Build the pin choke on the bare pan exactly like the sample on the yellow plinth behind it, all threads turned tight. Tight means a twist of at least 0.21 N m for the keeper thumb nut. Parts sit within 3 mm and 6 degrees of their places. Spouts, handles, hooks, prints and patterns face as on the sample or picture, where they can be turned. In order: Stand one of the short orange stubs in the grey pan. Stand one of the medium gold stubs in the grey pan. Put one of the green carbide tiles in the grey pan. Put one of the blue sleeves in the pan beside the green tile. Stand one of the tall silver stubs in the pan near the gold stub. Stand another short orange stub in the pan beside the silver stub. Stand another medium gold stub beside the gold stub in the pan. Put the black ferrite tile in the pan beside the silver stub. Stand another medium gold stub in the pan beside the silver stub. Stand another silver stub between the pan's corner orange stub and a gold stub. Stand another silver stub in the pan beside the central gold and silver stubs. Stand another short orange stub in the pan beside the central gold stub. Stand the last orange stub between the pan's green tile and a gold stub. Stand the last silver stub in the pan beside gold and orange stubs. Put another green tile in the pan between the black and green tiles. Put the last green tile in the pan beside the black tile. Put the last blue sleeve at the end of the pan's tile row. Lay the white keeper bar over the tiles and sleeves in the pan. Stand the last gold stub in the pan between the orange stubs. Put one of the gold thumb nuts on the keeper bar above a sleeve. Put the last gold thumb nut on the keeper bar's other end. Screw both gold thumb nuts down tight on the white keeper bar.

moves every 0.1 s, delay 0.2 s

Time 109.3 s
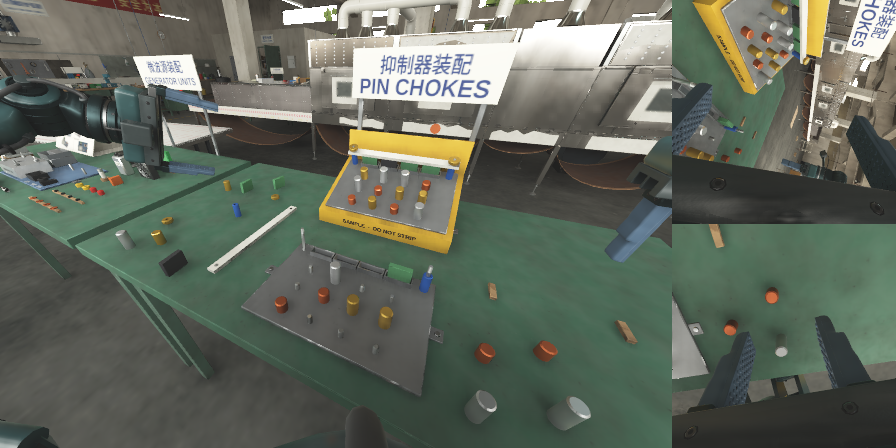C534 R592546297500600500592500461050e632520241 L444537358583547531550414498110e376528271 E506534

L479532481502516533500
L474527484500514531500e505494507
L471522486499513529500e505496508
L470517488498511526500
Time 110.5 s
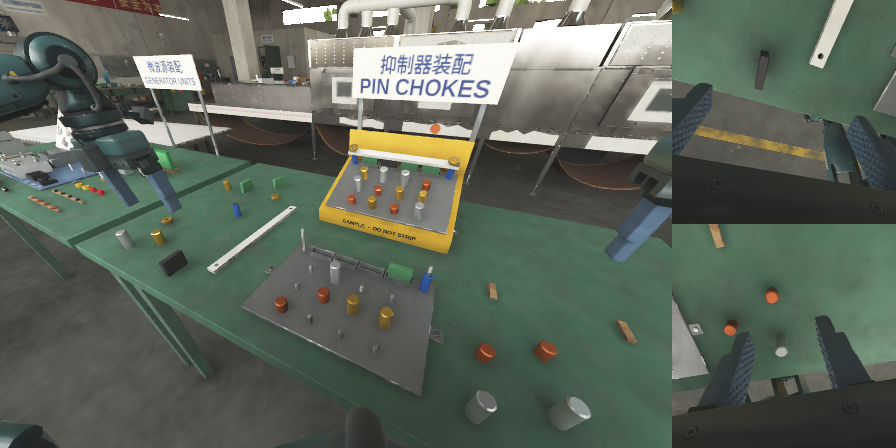C534 R592546297500600500592500461050e632520241 L414554343507600501594494466110e381521277 E506534

L494499498499501504500
hold
L500500500
hold
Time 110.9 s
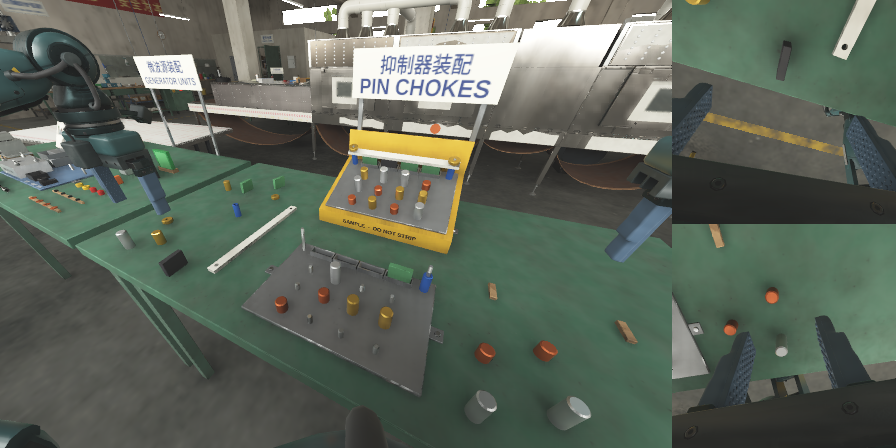C534 R592546297500600500592500461050e632520241 L411554342500600500594500465110e381520277 E506534

hold
L500492500
L500488500500500500460
L500511500500500500460
L500541500500500500460
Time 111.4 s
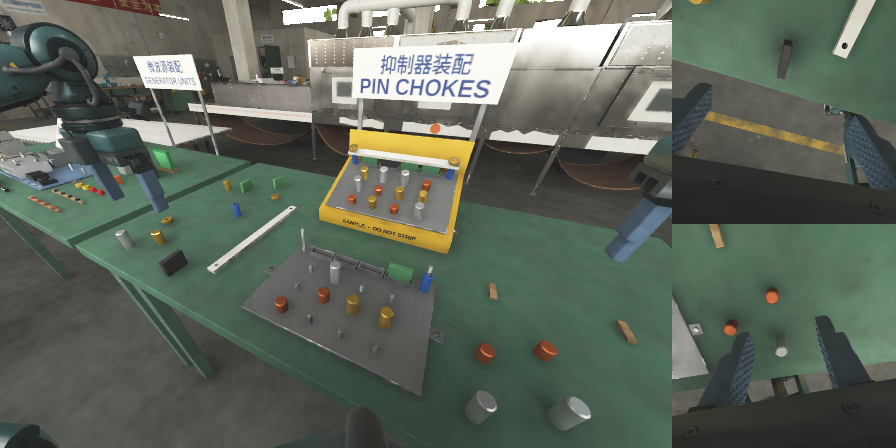C534 R592546297500600500592500461050e632520241 L411551342500600500594500465110e382519277 E506534

L499554500500500500460
L500551500501500500460
L501540500501500500460
L500528500500500499460
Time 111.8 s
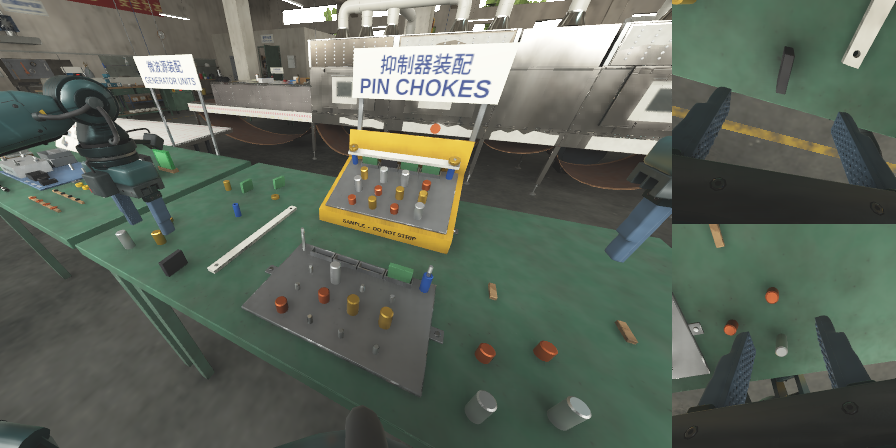C534 R592546297500600500592500461050e632520241 L411571342500600500594500465074e379527276 E506534

L500515500
hold
hold
hold
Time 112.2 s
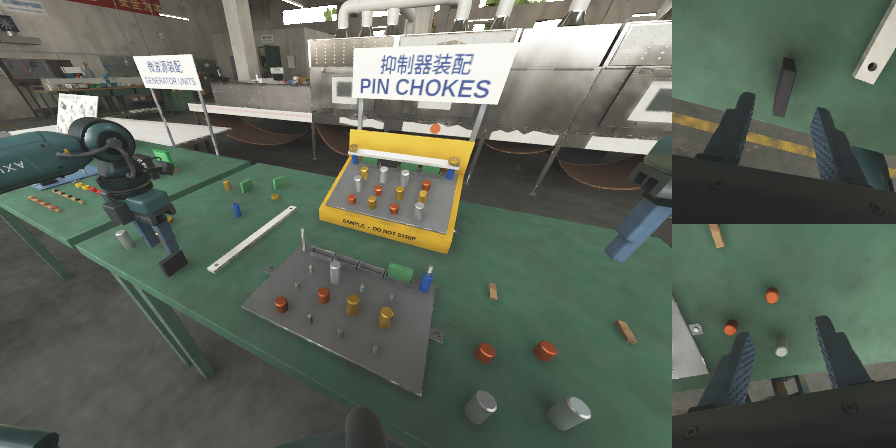C534 R592546297500600500592500461050e632520241 L411579342500600500594500465038e378529275 E506534

L499507503500499501500
L499515504500498501500
L500519503500498500500
L500518501
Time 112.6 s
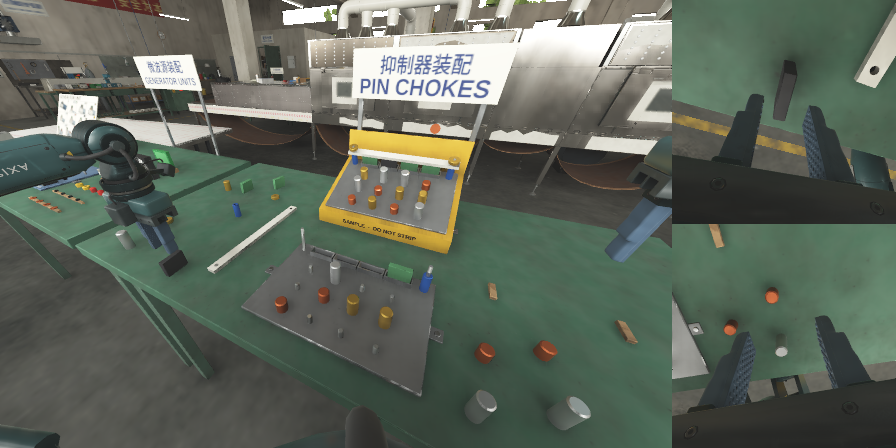C534 R592546297500600500592500461050e632520241 L410582343499600500594501466034e378530276 E506534

L500514500
L500510500
L500505500
hold
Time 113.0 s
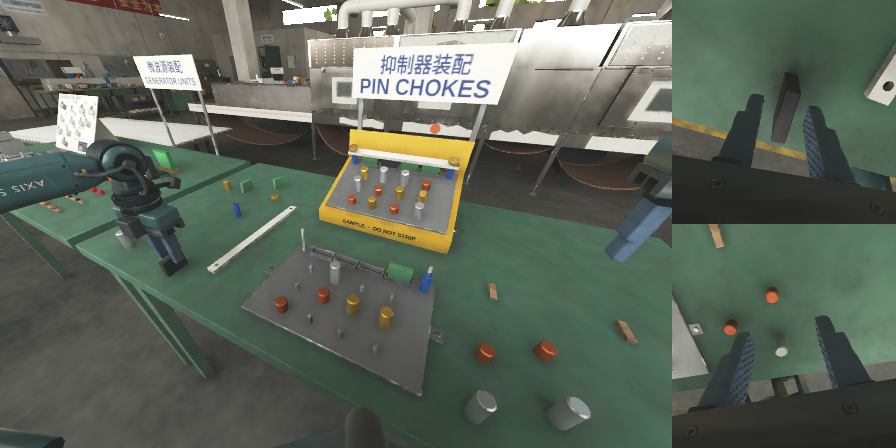C534 R592546297500600500592500461050e632520241 L410588343500600500594500467034e378532276 E506534

hold
L500500500500500500466
hold
hold
hold
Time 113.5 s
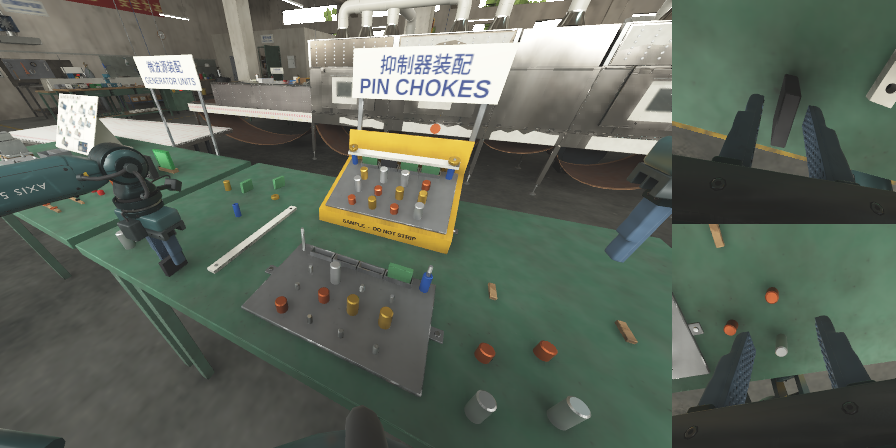C534 R592546297500600500592500461050e632520241 L410589343500600500594500467024e378532276 E506534

hold
hold
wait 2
L506491500500502500500
L515482501500504500500e505488505
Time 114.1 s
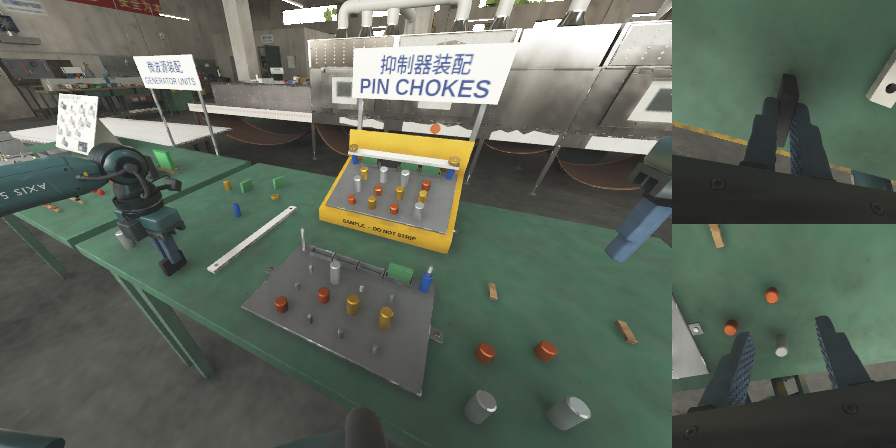C534 R592546297500600500592500461050e632520241 L410589343500600500594500467011e378532276 E506534

L528481501500510500500e509486511
L538487500500516500500
L541493500499519500500
L540496501500519500500
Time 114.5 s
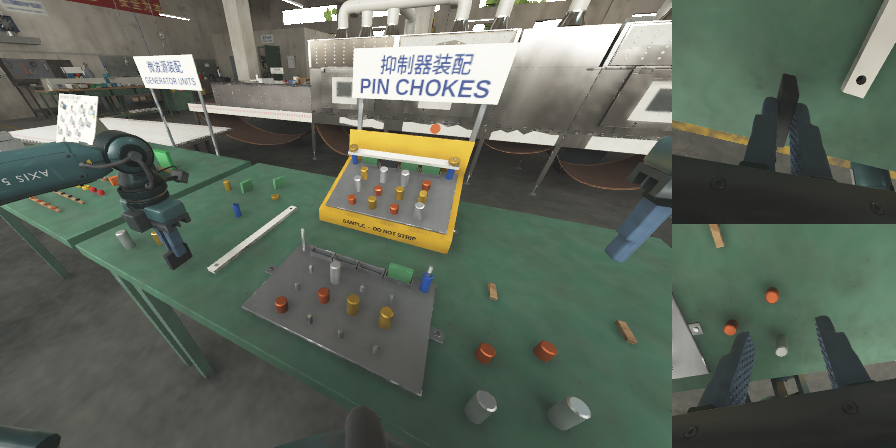C534 R592546297500600500592500461050e632520241 L419582343500600500590500456011e381527281 E506534

L539497500500520500500
L536497500500519500500
L534497501500519500500
L534498501500519499500e518492516
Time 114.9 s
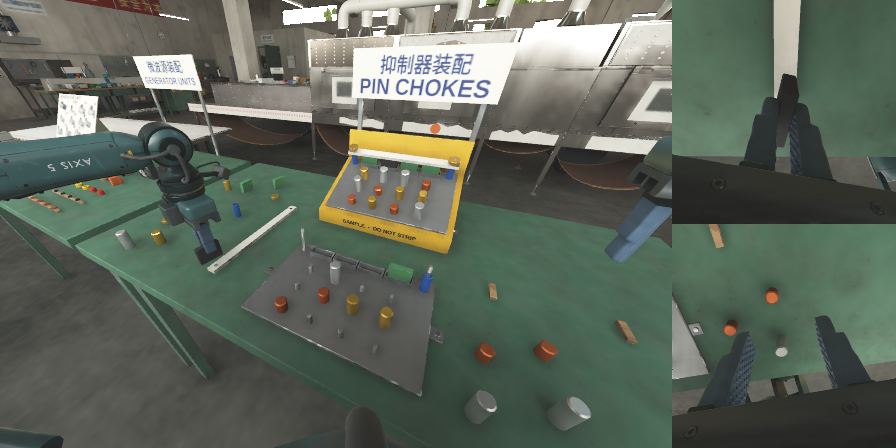C534 R592546297500600500592500461050e632520241 L437581344499600500573500432011e388524289 E506534

L534498500500519499500e519492516
L533497500500519500500e519494516
L532498501500519500500e520496516
L532498501500519500500e521496515
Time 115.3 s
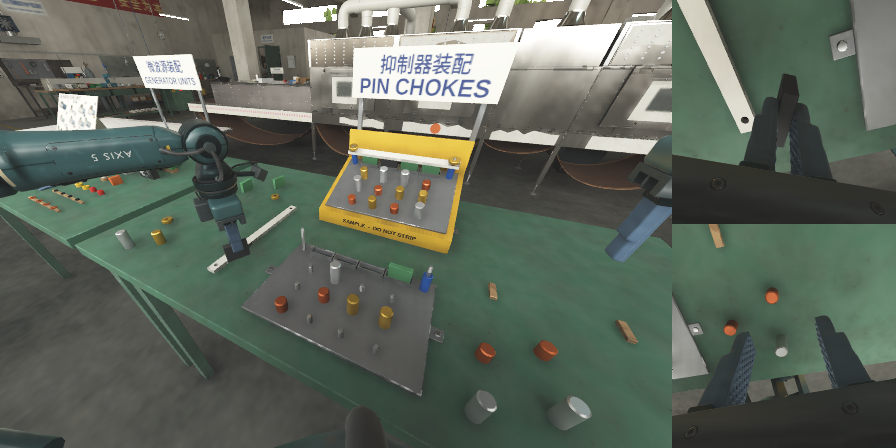C534 R592546297500600500592500461050e632520241 L452580344500600500550500413011e397521296 E506534

L533497500500519500500e522495514
L533498500500519500500
L533498500500519500500
L533498500500519499500
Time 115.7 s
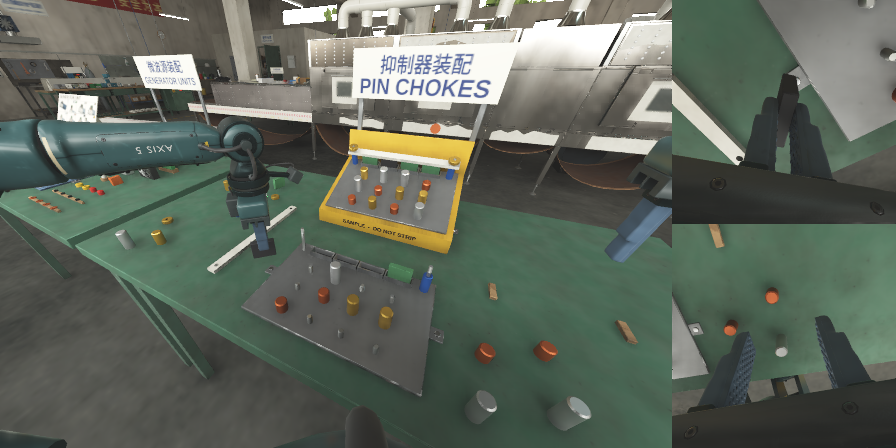C534 R592546297500600500592500461050e632520241 L467579344500600500522500403011e407519303 E506534

L535497501500519499500
L535497501500518500500
L537498500500519500500
L539498500500519500500
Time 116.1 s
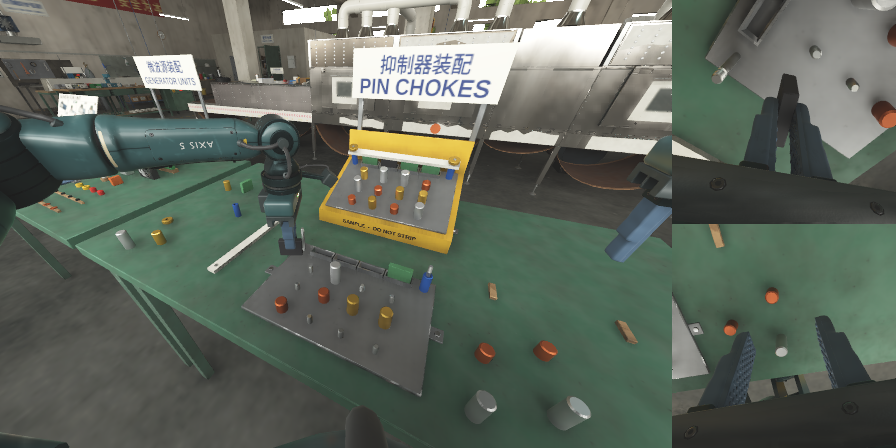C534 R592546297500600500592500461050e632520241 L482578345500600500493500400011e419519309 E506534

L542500501500519500500
L542502501500518500500
L532507500500512500500e530503506
L520511500500506499500e518502503
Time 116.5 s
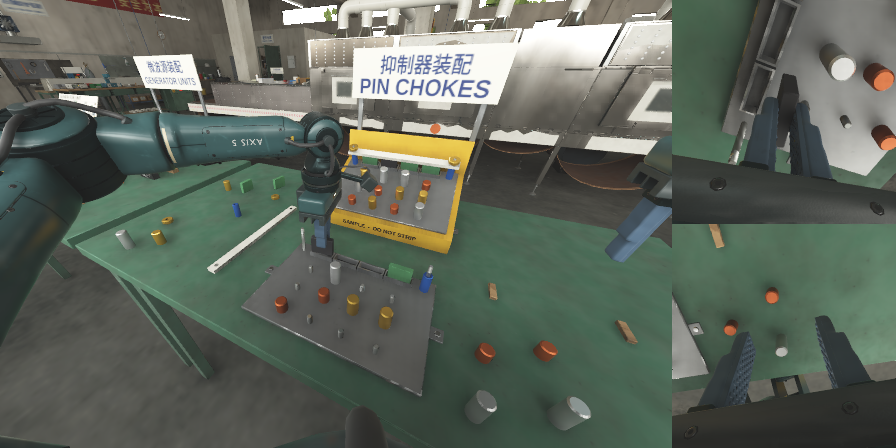C534 R592546297500600500592500461050e632520241 L500577345500600500465500406011e435521314 E506534

L509508500e508503502
L503503500
hold
hold
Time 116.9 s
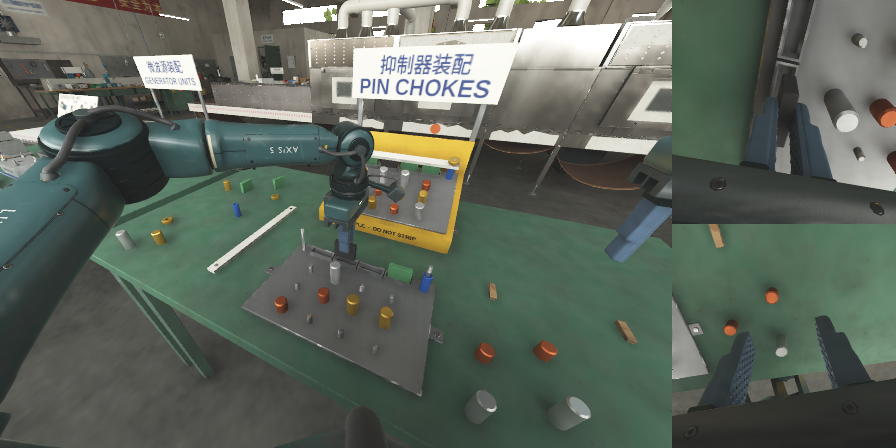C534 R592546297500600500592500461050e632520241 L507581345500600500457500410011e439522314 E506534

L500500500
L501502501
L501504501
L500506501
L500506500
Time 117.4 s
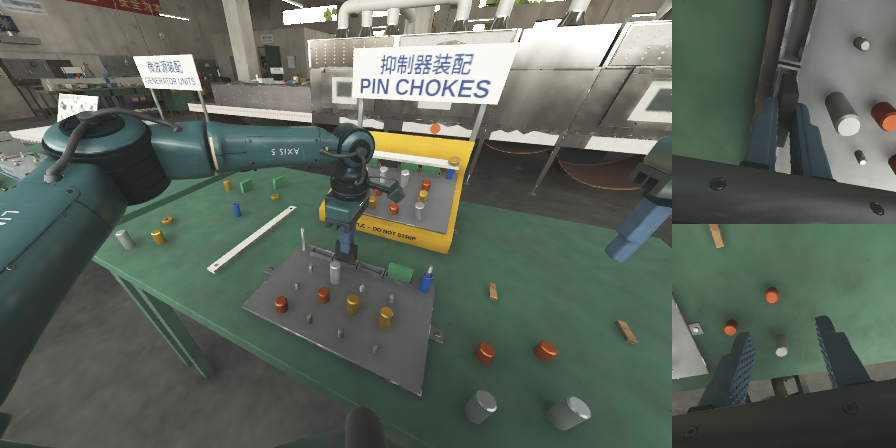C534 R592546297500600500592500461050e632520241 L508582345500600500457500410011e440522315 E506534

L500505500
L500505500
L500505500
L500505500
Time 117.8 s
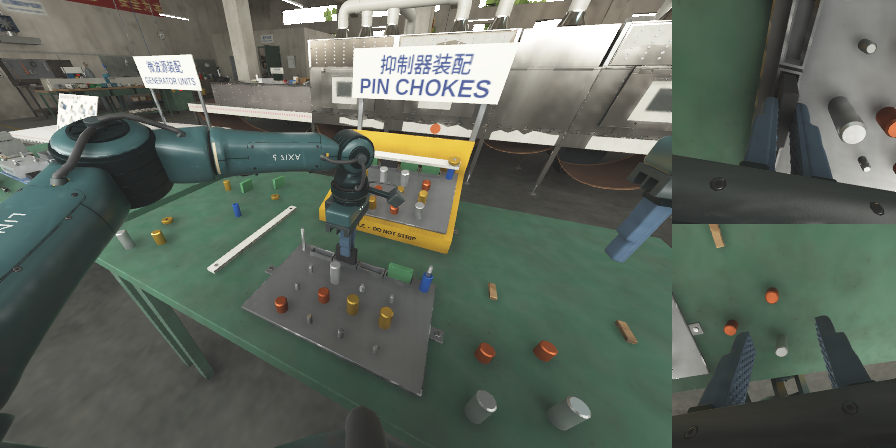C534 R592546297500600500592500461050e632520241 L508585345500600500457500410011e440524315 E506534

L500503500
hold
L500500500
hold
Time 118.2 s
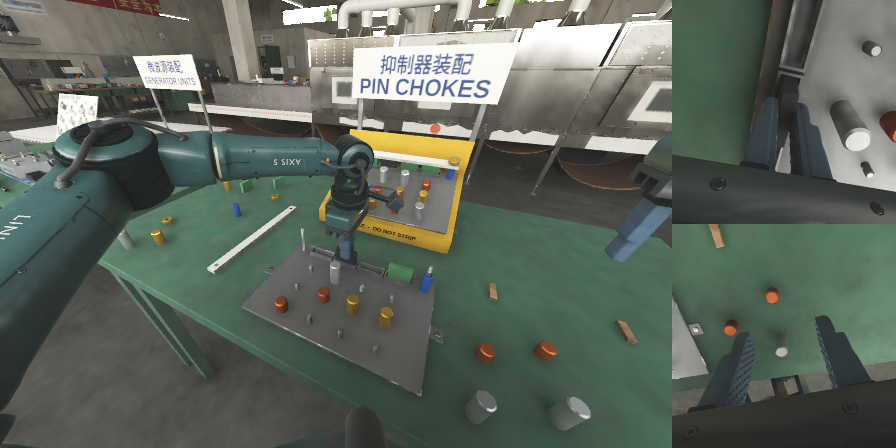C534 R592546297500600500592500461050e632520241 L508586345500600500457500410011e440524315 E506534

L500500500500500500511
hold
hold
hold
L500499500
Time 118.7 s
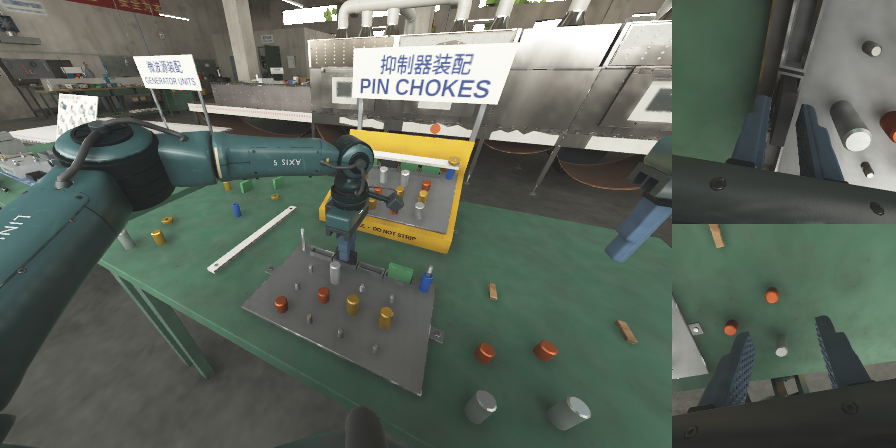C534 R592546297500600500592500461050e632520241 L508586345500600500457500410022e440524315 E506534

L500491500
L499480500
L489471502500497500500
L477468504500494500500
L464476506499490499500
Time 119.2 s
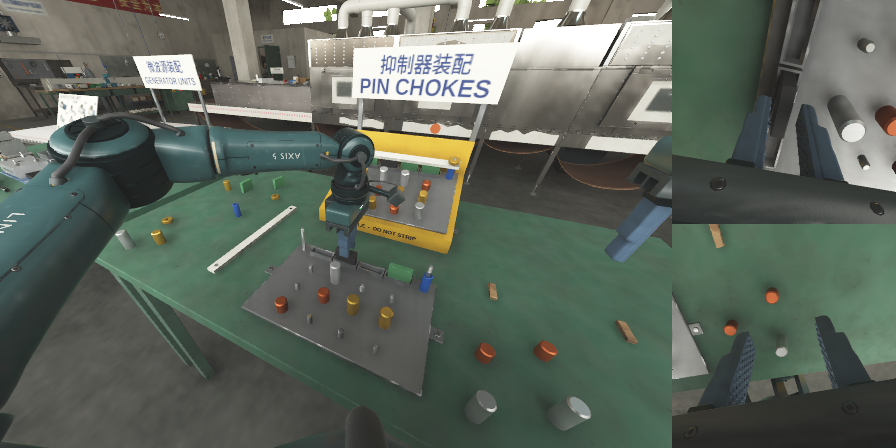C534 R592546297500600500592500461050e632520241 L507580345501600500457500410022e438521314 E506534

L455489508499487498522
L449497509500486498500
L449501509500485499500e461500487
L449502510499484499500e463501485
